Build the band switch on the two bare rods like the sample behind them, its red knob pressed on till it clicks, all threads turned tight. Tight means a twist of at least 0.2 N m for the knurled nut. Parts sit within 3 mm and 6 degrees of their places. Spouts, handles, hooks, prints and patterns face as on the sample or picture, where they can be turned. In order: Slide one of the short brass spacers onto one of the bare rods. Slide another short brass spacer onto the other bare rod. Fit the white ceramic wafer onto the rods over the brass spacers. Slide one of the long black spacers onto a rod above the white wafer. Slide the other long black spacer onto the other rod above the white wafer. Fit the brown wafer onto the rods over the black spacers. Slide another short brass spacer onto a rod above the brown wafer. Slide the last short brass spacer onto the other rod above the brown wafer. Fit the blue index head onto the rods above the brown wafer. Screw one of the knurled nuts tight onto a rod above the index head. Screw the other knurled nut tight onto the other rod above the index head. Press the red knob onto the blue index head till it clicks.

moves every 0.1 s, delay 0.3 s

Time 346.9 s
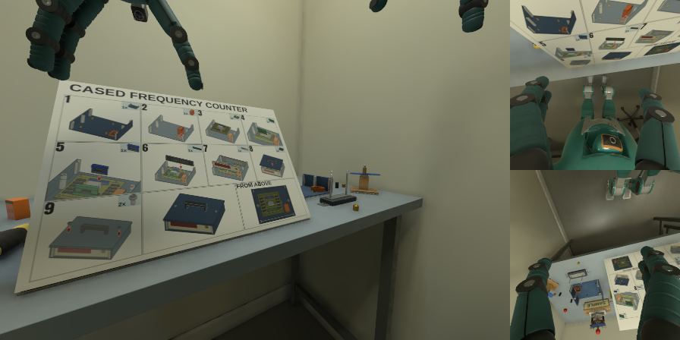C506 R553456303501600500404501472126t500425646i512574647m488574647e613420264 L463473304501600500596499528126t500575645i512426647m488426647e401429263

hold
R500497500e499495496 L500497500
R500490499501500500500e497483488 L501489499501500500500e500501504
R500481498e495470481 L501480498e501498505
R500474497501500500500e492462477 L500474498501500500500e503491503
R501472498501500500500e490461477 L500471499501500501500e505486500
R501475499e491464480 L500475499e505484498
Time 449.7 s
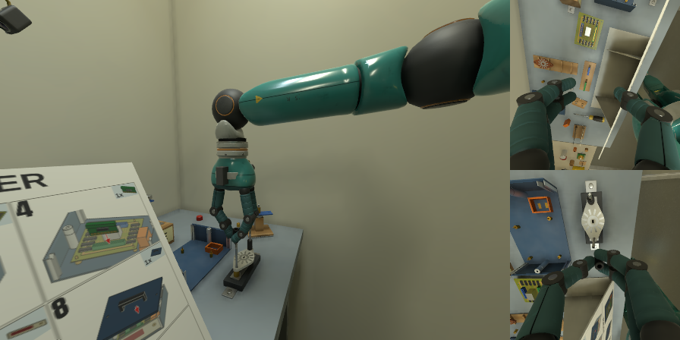C506 R491538330500600500592500461000t500492645i512507646m488510647e560473305 L427489286500600500597500476055t500537645i512464647m488464647e384444226

R500501503499500499500
R500502505499500498500
R499502505499500498500
R499502505500500498500
R500502505500500498500
R500502505500500498500
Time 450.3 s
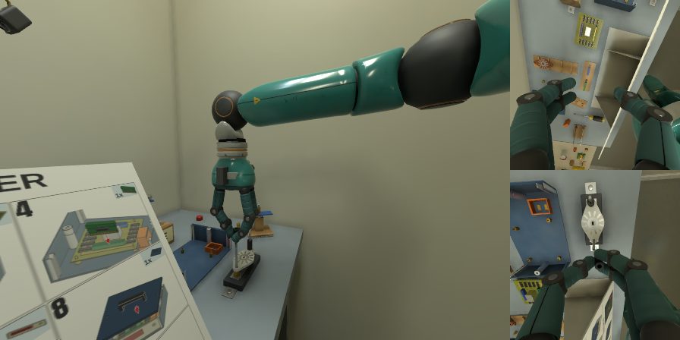C506 R491539332502600499592498461000t500492645i512507646m488510647e558473305 L427489286500600500597500476055t500537645i512464647m488464647e384444226

R499503504500500498500
R499504503
R500505501
R500506500
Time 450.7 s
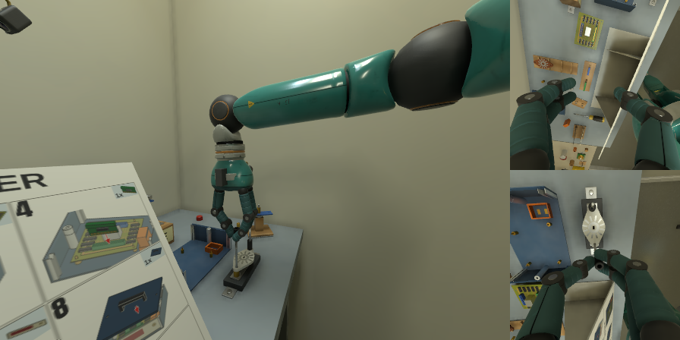C506 R490540334505600499592495461000t500492645i512507646m488510647e555473305 L427489286500600500597500476055t500537645i512464647m488464647e384444226

R500506500
R500504500
R500502500
hold
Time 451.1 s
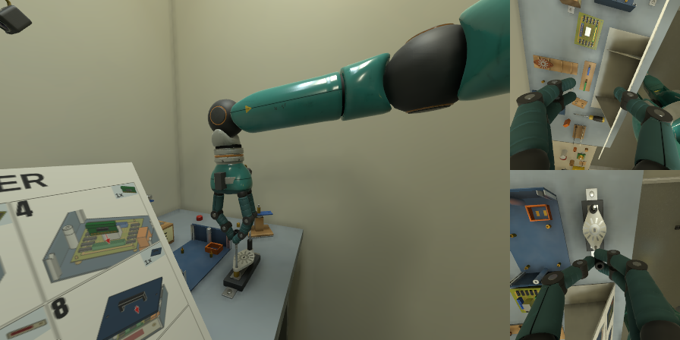C506 R490542334506600499592494461000t500492645i512507646m488510647e555475305 L427489286500600500597500476055t500537645i512464647m488464647e384444226

hold
hold
R501506500
R501513500
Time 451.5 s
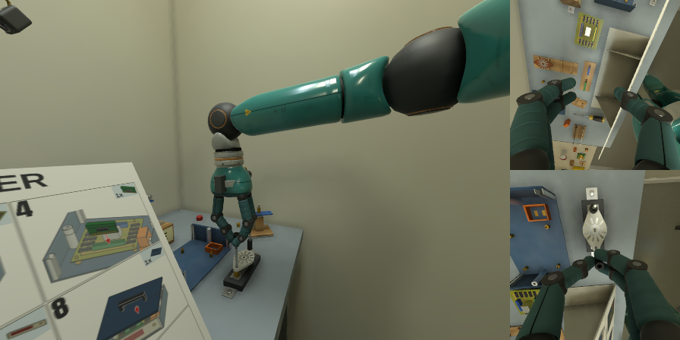C506 R490543334506600499592494461000t500492645i512507646m488510647e555475305 L427489286500600500597500476055t500537645i512464647m488464647e384444226

R500518500
R500519500
R500518500
R500516500
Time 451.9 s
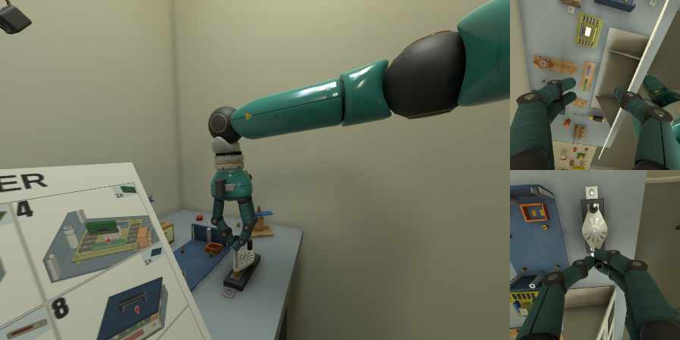C506 R490546334506600499592494461000t500492646i512507646m488510647e554478305 L427489286500600500597500476055t500537645i512464647m488464647e384444226

R500512500
R501508500
R501504500499500500500
R500501500
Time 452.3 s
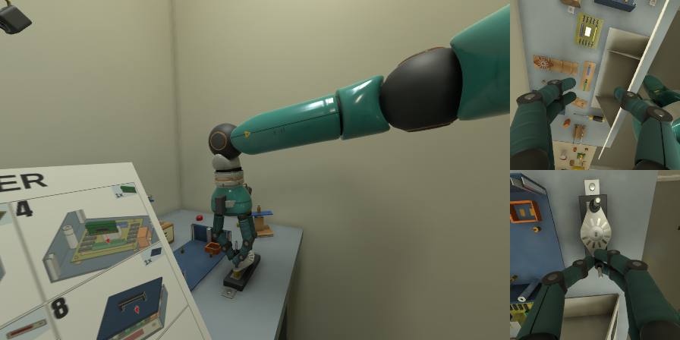C506 R490554334506600499592494461000t500492646i512507646m488510647e553481304 L427489286500600500597500476055t500537645i512464647m488464647e384444226

hold
hold
R500499500t500504498i500498499m500497499
R500498500t500501500i500499500m500499500
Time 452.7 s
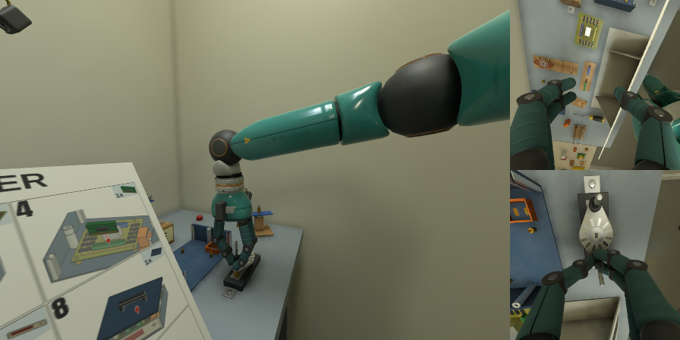C506 R490555334506600498592494461000t500492646i512507646m488510647e553482304 L427489286500600500597500476055t500537645i512464647m488464647e384444226

Rt500498500i500502500m500501500
R500497500t500497500i500503500m500503500
R500493500t500496500i500504500m500504500
R500487500t500493500i500507500m500506500
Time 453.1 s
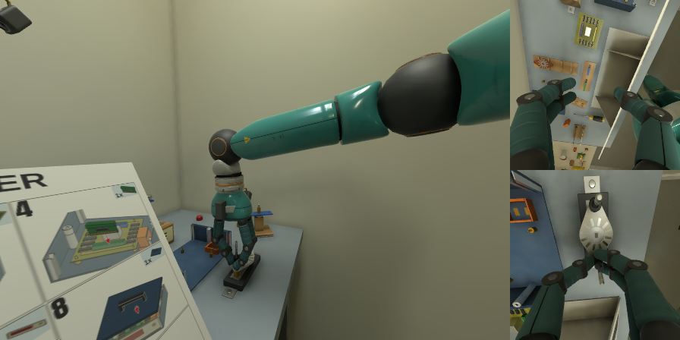C506 R490555334506600498592494461001t500491646i512507646m488511647e553482304 L427489286500600500597500476055t500537645i512464647m488464647e384444226

R501479500t500495499i500508500m500506499
R500472500i500506500m500503499
R499468500t500499500i500502501m500499500
R500470500
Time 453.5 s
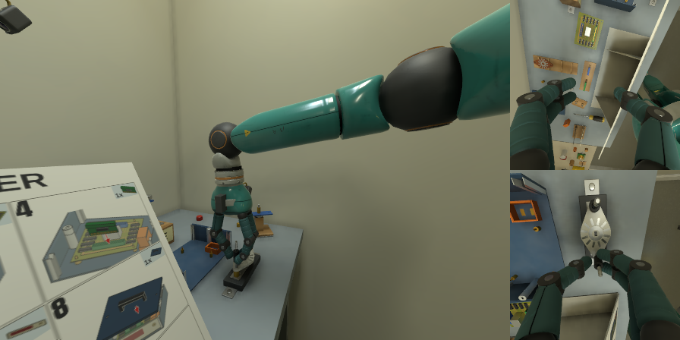C506 R491549334506600498592494461013t500485646i512513646m488516647e554479305 L427489286500600500597500476055t500537645i512464647m488464647e384444226

R500476500i500499500
R500484500
R500493500
R500498500
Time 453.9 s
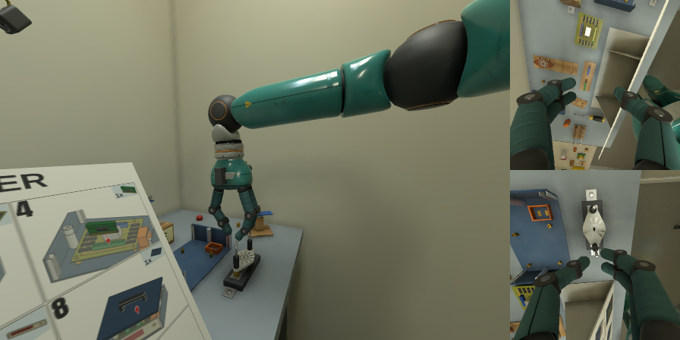C506 R490537334506600498592494461015t500484646i512516647m488516647e555472305 L427489286500600500597500476055t500537645i512464647m488464647e384444226

hold
hold
R502493499e502492500 L494505501500493500500t500505500i500495500m500496500
R506485497 L487512502500484500500
R515475493501499500500 L480518502500474500500t500504500i500496500m500496500
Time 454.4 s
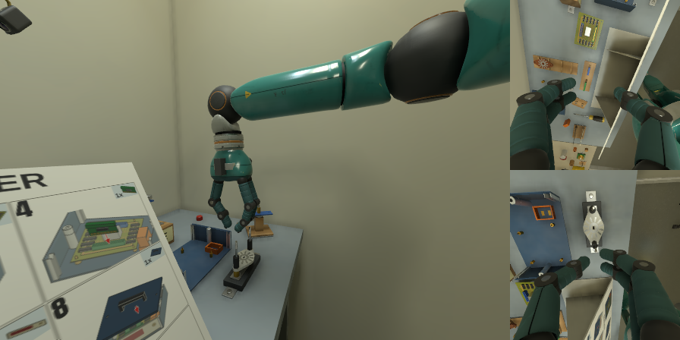C506 R490535334506600498592494461014t500484646i512515646m488515647e555471305 L427489286500600500597500476055t500537645i512464647m488464647e384444226

R524470489500498501500 L476522502500465500500
R530464486500497501500 L475523503500458500500
R532463484500497501500 L476522503500456501500
R533462484500497502500 L477521503501455501500e495503491
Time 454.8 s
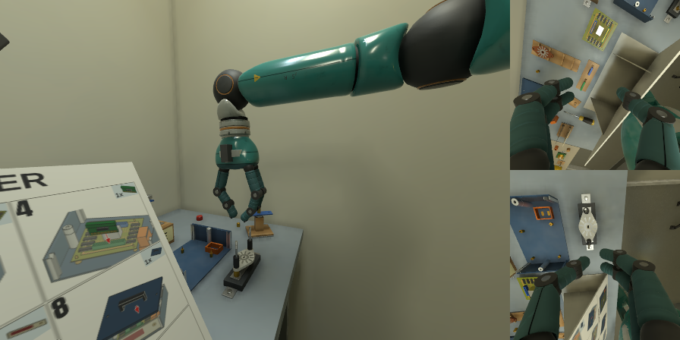C506 R497525331505600499593495463014t500484646i512515646m488515647e563464304 L419496287500600500599500514064t500541645i512460647m488461647e381446223

R533461484500497502500 L478520503501454501500e496502493
R534461484500497501500 L480518502500454501500e497503495
R533462485500497501500 L481518502500454500500e497505496
R530463486500498501500 L481517503501455500500e497504496
